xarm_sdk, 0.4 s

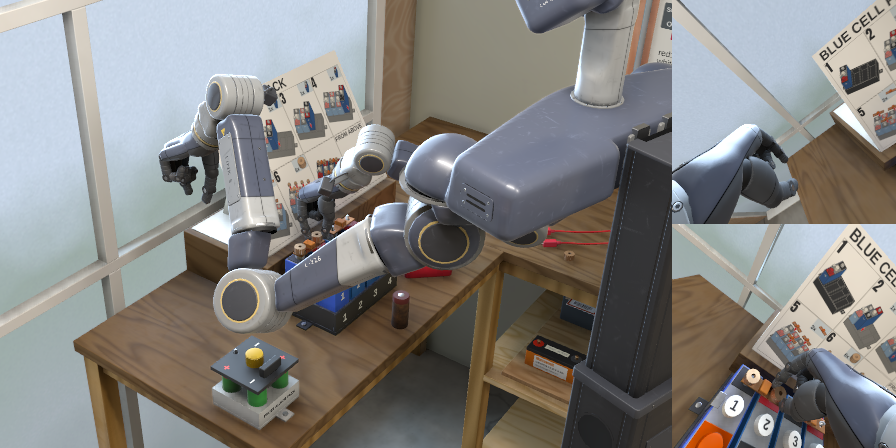R 553 83 148, 0 0 -100, 96 28 0, 0, tips 4 37 124, 27 57 126, 7 44 70, -10 42 62, -21 40 56. L 547 334 324, 0 0 -100, -97 -26 0, 14, tips 15 -26 125, 15 -67 125, 6 -44 74, -10 -40 66, -22 -39 59. Base. Camera -666 954 1085, 68 -51 -52, -60 -80 1
right.set_servo_cartesian([553.1, 83.3, 147.8, 179.9, -0.1, 106.3])
right.set_gripper_position(0)
right.move_thumb(4.4, 37.1, 124.4)
right.move_index(27.0, 57.2, 126.3)
right.move_middle(6.9, 44.5, 70.1)
right.move_ring(-9.7, 41.9, 62.0)
right.move_little(-20.9, 40.5, 55.8)
left.set_servo_cartesian([546.6, 333.7, 323.9, -179.7, 0.0, -74.9])
left.set_gripper_position(122)
left.move_thumb(15.4, -26.5, 124.6)
left.move_index(15.3, -66.9, 125.2)
left.move_middle(6.5, -43.6, 74.1)
left.move_ring(-9.7, -40.0, 65.8)
left.move_little(-21.5, -38.8, 59.4)
base.move(0.0, 0.0, 0.0)

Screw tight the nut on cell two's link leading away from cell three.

right.set_servo_cartesian([552.4, 83.8, 147.3, 180.0, -0.1, 106.3])
right.move_thumb(16.9, 44.6, 121.2)
right.move_index(20.4, 48.1, 121.8)
right.move_middle(6.9, 44.4, 69.3)
right.move_ring(-9.7, 41.8, 61.7)
right.move_little(-20.9, 40.5, 55.4)
left.set_servo_cartesian([546.6, 333.9, 323.8, -179.7, 0.0, -74.9])
left.move_thumb(15.5, -26.3, 124.7)
left.move_index(15.1, -66.8, 125.1)
left.move_middle(6.4, -43.6, 73.8)
left.move_ring(-9.7, -40.2, 65.7)
left.move_little(-21.1, -38.8, 58.7)
base.move(0.0, -0.1, 0.0)
